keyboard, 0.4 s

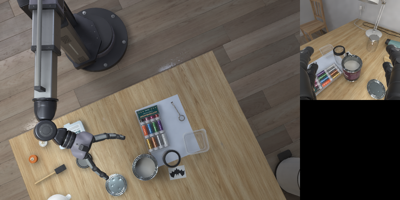R -146 1094 -38, 85 39 -35, -37 -1 -93, 126, tips 18 -74 147, 18 74 147, -18 74 147, -18 -74 147. Camera 2164, -1 99 15, 100 1 0

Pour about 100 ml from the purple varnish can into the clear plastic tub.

> f41
